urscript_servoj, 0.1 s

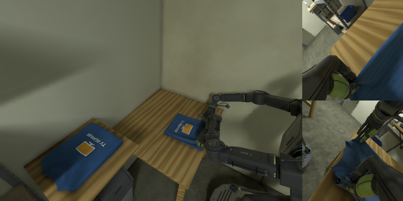R joints 61 37 -75 65 113 -68 -84, 511 -162 851, 0 9 -100, -15 99 9, 1, tips 15 36 126, 21 52 126, 4 53 126, -13 48 122, -28 49 109. L joints 69 9 -92 80 56 -111 155, 469 64 857, 0 -8 -100, -11 -99 8, 0, tips 15 -37 124, 20 -52 126, 4 -51 125, -12 -47 122, -27 -49 110. Torso joints 470. Base. Camera 276 760 1745, 55 -58 -60, -74 -68 -2
servoj([1.0706, 0.6387, -1.3033, 1.1333, 1.9733, -1.1902, -1.4706]) # right
rq_move(251) # right
set_thumb([0.015, 0.036, 0.126]) # right
set_index([0.021, 0.052, 0.126]) # right
set_middle([0.004, 0.053, 0.126]) # right
set_ring([-0.013, 0.048, 0.122]) # right
set_little([-0.028, 0.049, 0.109]) # right
servoj([1.1982, 0.1551, -1.6055, 1.3921, 0.9751, -1.9335, 2.7037]) # left
rq_move(255) # left
set_thumb([0.015, -0.037, 0.124]) # left
set_index([0.020, -0.052, 0.126]) # left
set_middle([0.004, -0.051, 0.125]) # left
set_ring([-0.012, -0.047, 0.122]) # left
set_little([-0.027, -0.049, 0.110]) # left
set_torso([0.470])
set_base([0.000, 0.000, 0.0000])

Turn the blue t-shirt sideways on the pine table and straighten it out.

servoj([1.0496, 0.6306, -1.3128, 1.1132, 1.9768, -1.1709, -1.5001]) # right
rq_move(255) # right
set_thumb([0.018, 0.071, 0.109]) # right
set_index([0.019, 0.032, 0.117]) # right
set_middle([0.005, 0.044, 0.121]) # right
set_ring([-0.012, 0.048, 0.122]) # right
set_little([-0.028, 0.050, 0.109]) # right
servoj([1.1784, 0.1488, -1.6162, 1.3739, 0.9589, -1.9133, 2.7036]) # left
rq_move(253) # left
set_thumb([0.018, -0.067, 0.111]) # left
set_index([0.019, -0.031, 0.117]) # left
set_middle([0.005, -0.043, 0.121]) # left
set_ring([-0.012, -0.048, 0.122]) # left
set_base([0.000, 0.000, 0.0001])
